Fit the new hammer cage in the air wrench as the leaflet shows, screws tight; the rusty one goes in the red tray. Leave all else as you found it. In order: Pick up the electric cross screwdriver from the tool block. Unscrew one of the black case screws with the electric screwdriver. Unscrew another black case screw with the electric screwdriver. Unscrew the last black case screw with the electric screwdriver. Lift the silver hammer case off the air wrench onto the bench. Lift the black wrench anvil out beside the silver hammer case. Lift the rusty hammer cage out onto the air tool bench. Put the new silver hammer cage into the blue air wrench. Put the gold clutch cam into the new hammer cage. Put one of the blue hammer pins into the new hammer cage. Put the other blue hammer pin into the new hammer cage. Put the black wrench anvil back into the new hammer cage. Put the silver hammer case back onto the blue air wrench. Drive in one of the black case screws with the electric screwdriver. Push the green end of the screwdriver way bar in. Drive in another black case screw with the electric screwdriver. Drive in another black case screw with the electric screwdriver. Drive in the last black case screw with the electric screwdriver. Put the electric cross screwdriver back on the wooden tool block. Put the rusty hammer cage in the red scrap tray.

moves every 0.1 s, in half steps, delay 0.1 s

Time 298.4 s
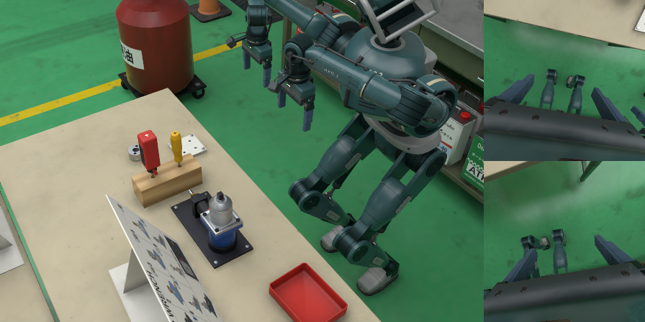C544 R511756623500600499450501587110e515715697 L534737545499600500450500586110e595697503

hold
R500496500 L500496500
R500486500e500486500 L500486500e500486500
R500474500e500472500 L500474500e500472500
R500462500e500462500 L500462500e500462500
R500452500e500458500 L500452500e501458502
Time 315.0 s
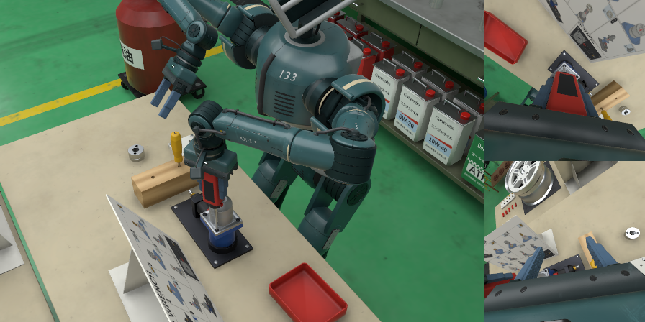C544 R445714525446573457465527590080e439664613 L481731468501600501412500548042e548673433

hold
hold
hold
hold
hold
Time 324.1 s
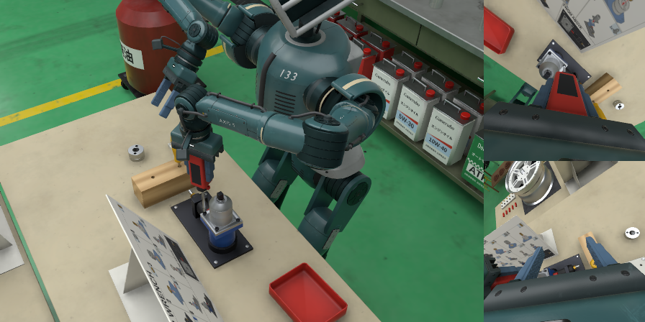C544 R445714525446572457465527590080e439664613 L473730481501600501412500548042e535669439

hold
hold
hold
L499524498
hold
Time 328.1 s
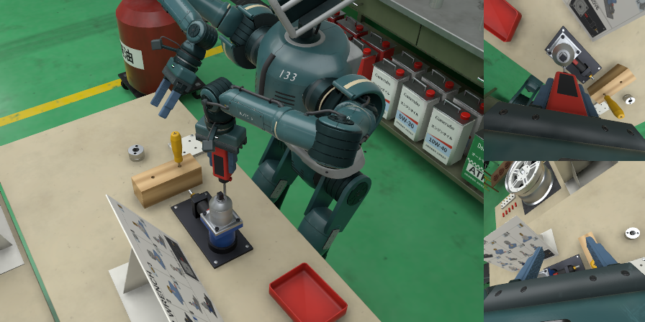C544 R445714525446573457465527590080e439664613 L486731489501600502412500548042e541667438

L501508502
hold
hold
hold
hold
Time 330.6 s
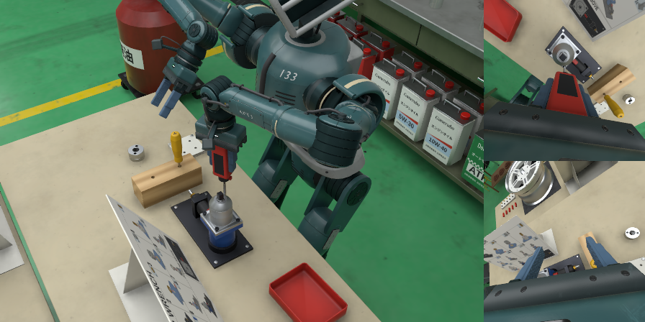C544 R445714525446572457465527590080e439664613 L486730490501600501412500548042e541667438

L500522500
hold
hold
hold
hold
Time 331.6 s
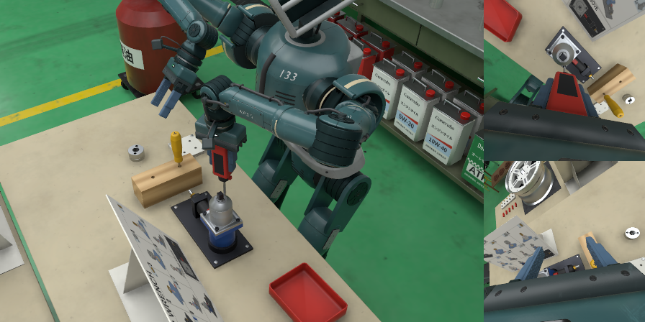C544 R445714525446572457465527590080e439664613 L486730490501600501412500548042e541667438

L500520500
hold
hold
hold
hold
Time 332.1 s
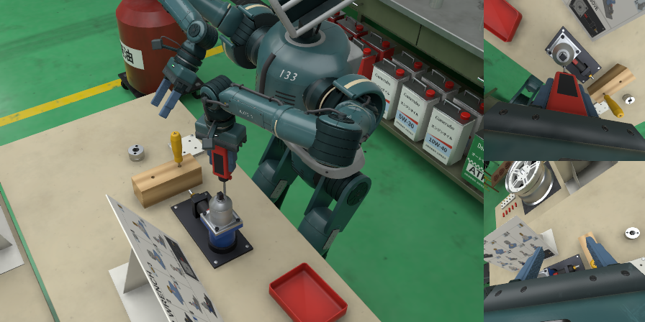C544 R445714525446572457465527590080e439664613 L486730490501600501412500548042e541667438

hold
hold
hold
hold
hold
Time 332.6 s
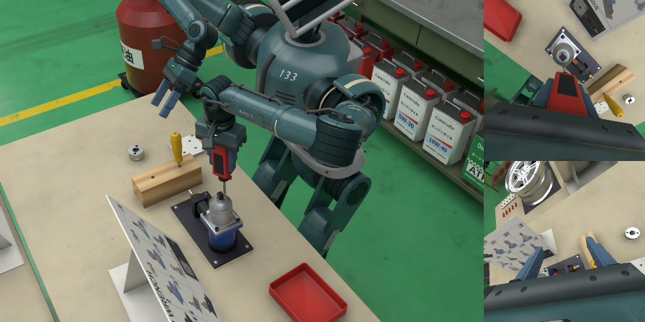C544 R445714525446572457465527590080e439664613 L486730490501600501412500548042e541667438

L500516500
L500500500
L502484499
L502480499
L506486498
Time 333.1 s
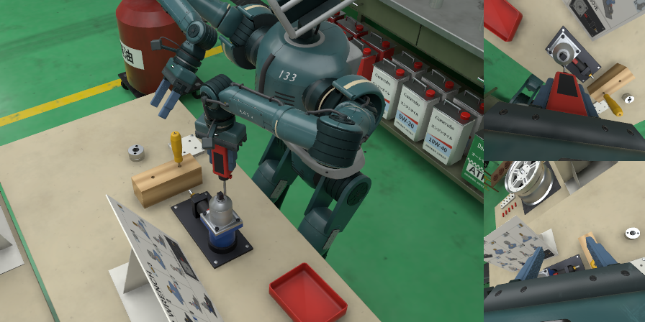C544 R445714525446573457465527590080e439664613 L486728490501600502412500548042e541667438

L520494490
L533498478e540502487
L537498462e553510481
L532498451e554518478
L518502453e541518484
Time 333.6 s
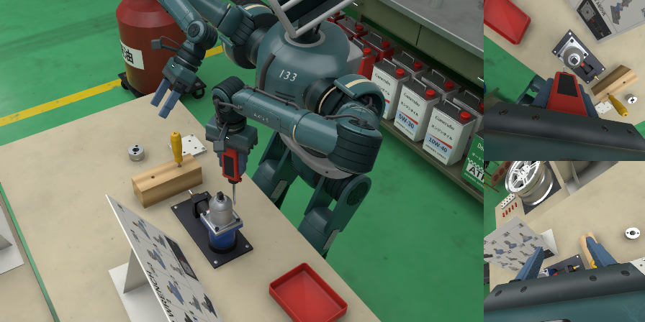C544 R445714525446573457465527590080e439664614 L493727483501600502412499548042e550668435

L505502465
L498502480
L500504492
L499510498
L500514500
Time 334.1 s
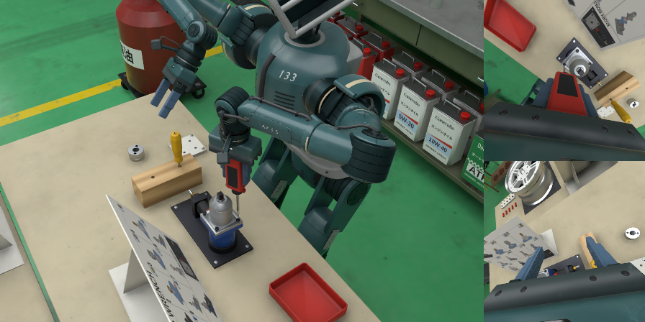C544 R445714525446573457465527590080e439664614 L495729477501600502412500548042e556671432

L500514500
L500510500
L501506502
L501504502
L501506502
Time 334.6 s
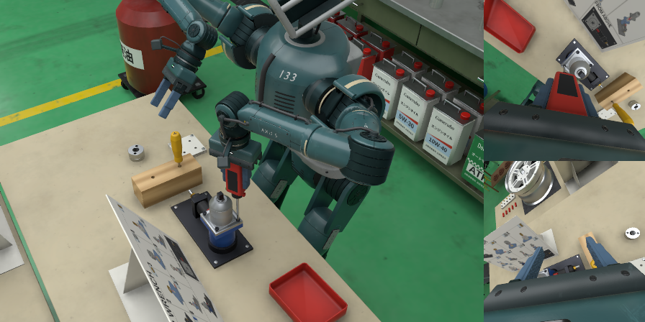C544 R445714525446573457465527590080e439664613 L494731476501600501412500548042e555672432

hold
hold
L501510502
L501512502
L501514502
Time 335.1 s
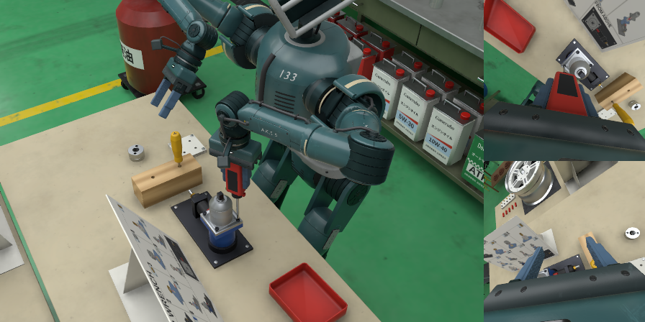C544 R445714525446573457465527590080e439664613 L494731476501600501412500548042e555672432

L500516500
L500518500
L502520501
hold
hold
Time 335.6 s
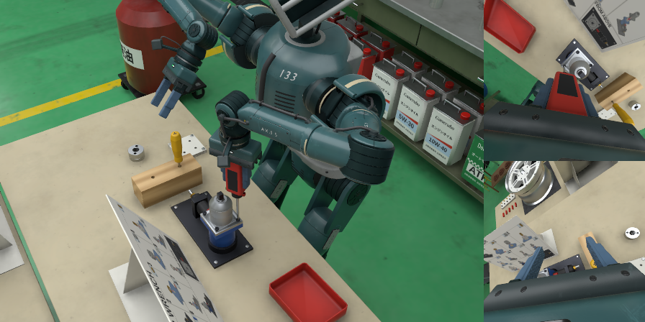C544 R445714525446572457465527590080e439664613 L495731476501600501412500548042e555672432

hold
L500522500
hold
L500522500
hold
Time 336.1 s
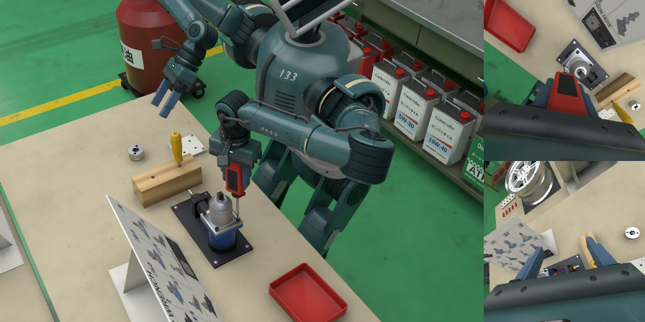C544 R445714525446572457465527590080e439664613 L494731476501600501412500548042e555672432

hold
hold
L502522499
hold
L501522502
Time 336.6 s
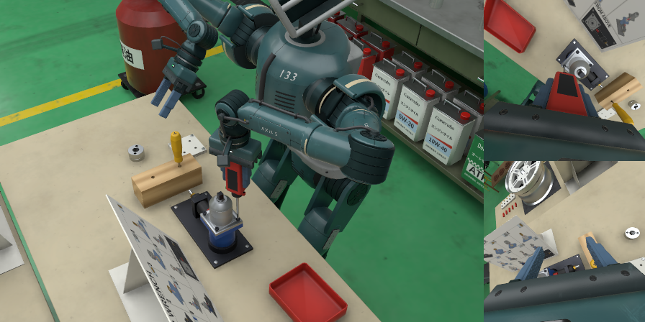C544 R445714525446572457465527590080e439664613 L494731476501600501412500548042e555672432

L501522502
hold
hold
hold
hold
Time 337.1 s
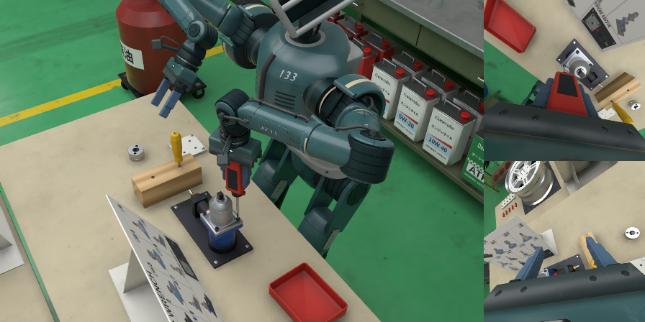C544 R445714525446572457465527590080e439664613 L494730476501600501412501548042e555672432

L502522499
hold
hold
hold
L500522500
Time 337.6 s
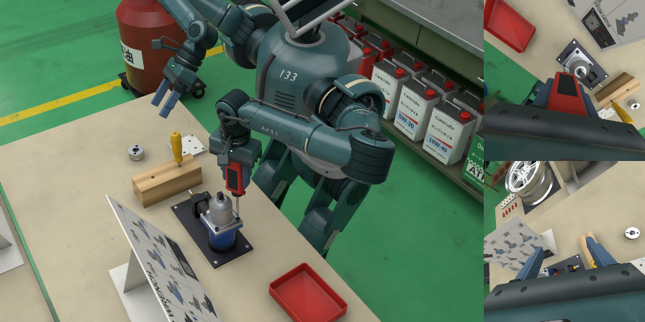C544 R445714525446572457465527590080e439664613 L495730476501600501412500548042e556672432

hold
hold
hold
hold
hold
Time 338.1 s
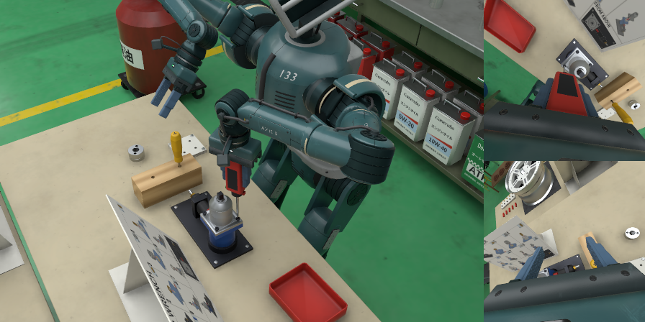C544 R445714525446572457465527590080e439664613 L494730476501600501412500548042e555672432

hold
hold
hold
hold
hold
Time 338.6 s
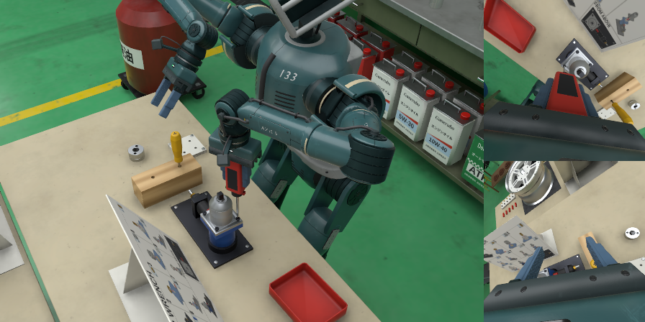C544 R445714525446572457465527590080e439664613 L494730476501600501412500548042e555672432

hold
hold
hold
hold
hold
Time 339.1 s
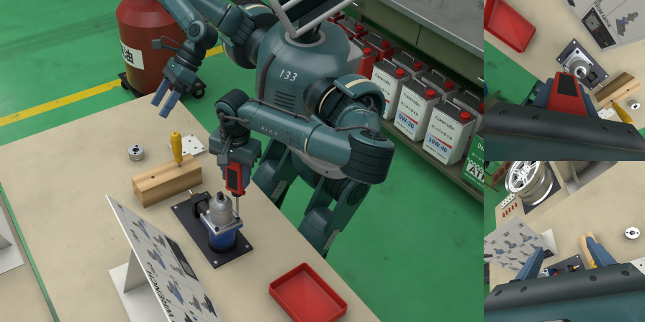C544 R445714525446572457465527590080e439664613 L494730476501600501412500548042e555672432

hold
hold
hold
hold
L502518499
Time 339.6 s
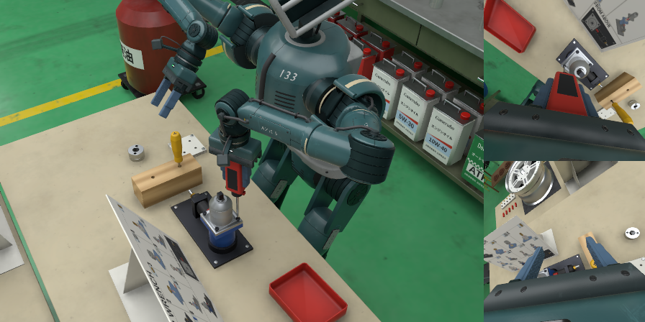C544 R445714525446572457465527590080e439664613 L494730476501600501412500548042e555672432

L502500499
L500476500
L500438500
R504500499499504498500 L500410500e509464516
R515508485500514492500 L500398500e508458521
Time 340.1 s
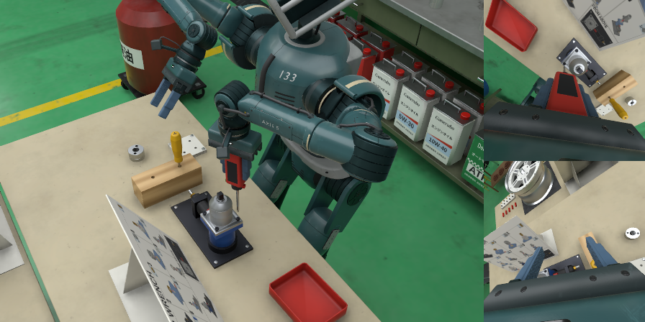C544 R445714525446573457466527590080e439664614 L495722476501600502412500548042e556671432

R528518467501526483500 L496396495
R540524451501538475500 L493416475
R547526445502544470500 L487444454
R552528441501546468500e521490392 L477476427
R554528441501546468500 L469496407
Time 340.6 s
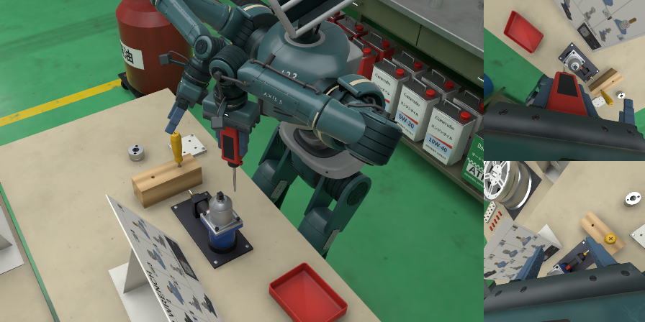C544 R454719514452584474501530595080e441660593 L492700469501600502412500548042e558664436

R554528441501546468500 L468506395
R553526439499546469500 L467508393e493514491
R554526441499548469500 L468508395e488510495
R554526441501546468500 L469508399e480510497
R555526438501546468500 L473508412
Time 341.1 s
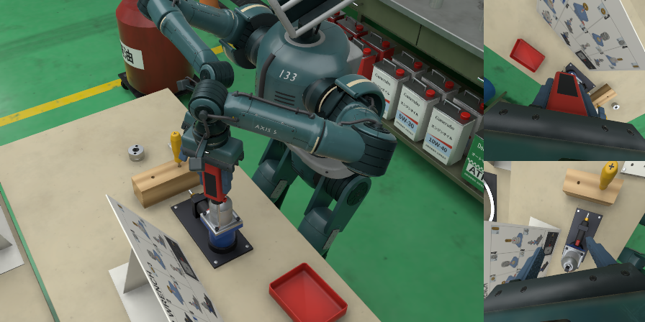C544 R469726497471596493551521583080e447662567 L484701441501600503412500548042e556668434

R555524438499546469500 L477506434
R554526441500546471500 L488502466
R549528446501542473500 L495498491
R535534463499528482500
R519538480499514490500
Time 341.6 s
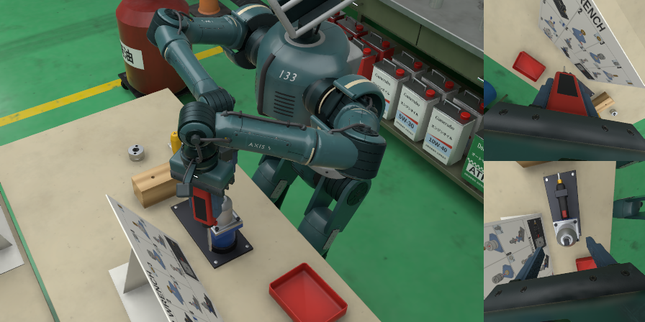C544 R483734481497600501583502555080e454672550 L480702429501600502412500548042e552670433

R506526492
hold
R501500502
hold
hold
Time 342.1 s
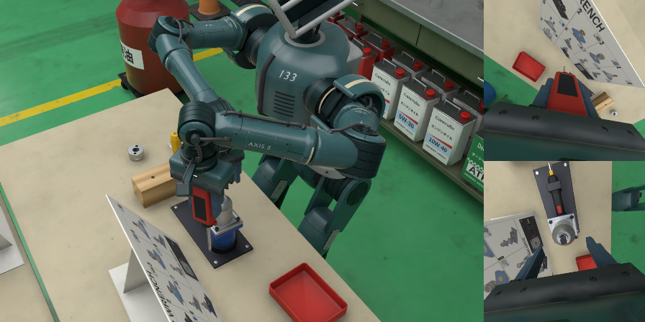C544 R485738480500600500585500552080e454676547 L480702430501600502412500548042e552670433

hold
R498520501
R497542503
R497556503 L500500500
R501560502
R502560501
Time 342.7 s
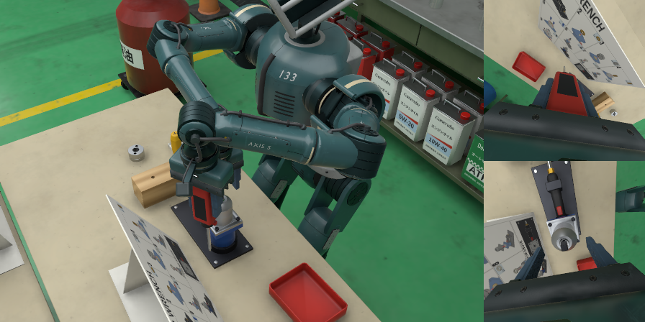C544 R484746480500600500585500552080e453679547 L480702430501600502412500548042e552670433

R502558499e500522492
R500552500
R500542500
R501526502
hold
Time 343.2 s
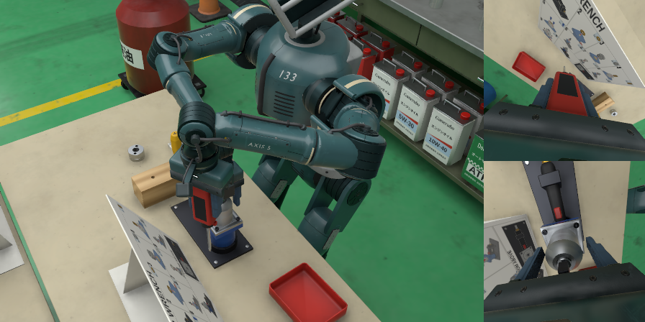C544 R484760480500600501585500552080e453686544 L480703430501600502412500548042e552670433

hold
R500500500
R502500499500500500463
hold
R500500500
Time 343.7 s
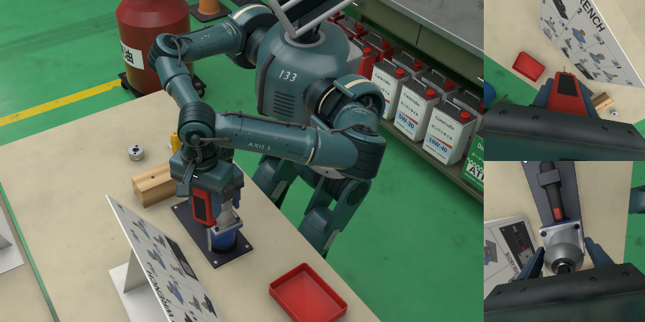C544 R484762480500600500585500552070e453686544 L480703430501600502412500548042e552670433

hold
hold
hold
R500494500
R500484500
R500480500
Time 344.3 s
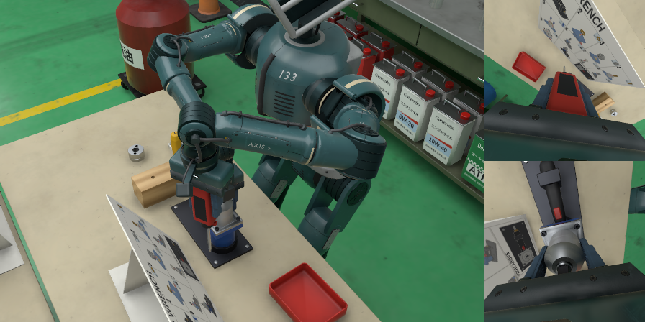C544 R484761480500600501585500552058e453686544 L480703430501600502412500548042e552670433

hold
R501494502
hold
R500498500
hold
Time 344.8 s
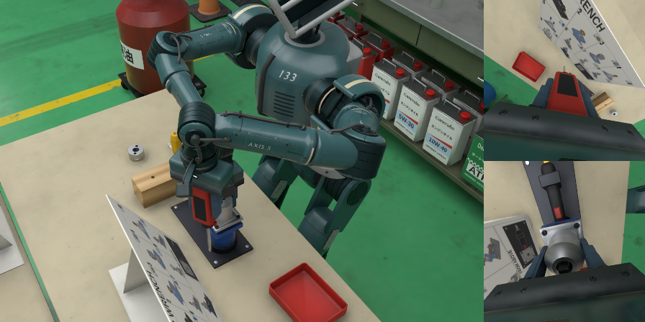C544 R484759480500600500585500552058e453685545 L480703430501600502412500548042e552670433

R500488500
R500470500
R500446500
R500428500
R498412501
R498402501
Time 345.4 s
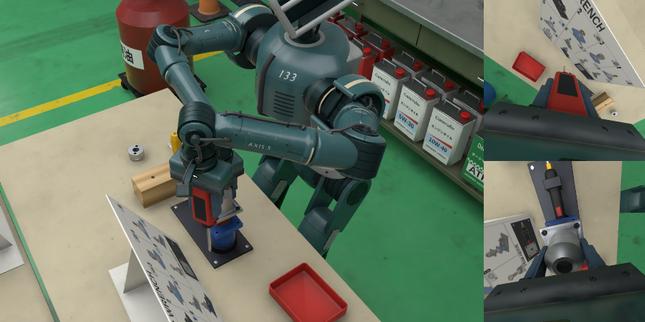C544 R484748480500600500585500552058e453680546 L480703430501600502412500548042e552670433

R489408505
R473428514
R449458527
R426486540
R412508548e452502559
